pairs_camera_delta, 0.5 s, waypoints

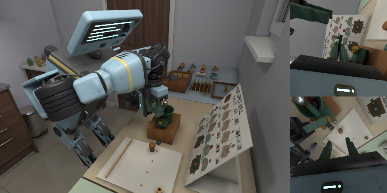R 35 60 654, 3 88 48, 57 38 -73, 45. L 70 70 734, 70 32 -64, 3 88 48, 8. Base. Camera 577, -3 -88 -48

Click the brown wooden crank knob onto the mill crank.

R: position x=-4 y=+136 z=+55 rotation rx=-0.7 ry=-14.3 rz=-7.5 | L: position x=+0 y=+0 z=+0 rotation rx=+0.1 ry=+0.0 rz=-0.1 grip=-8
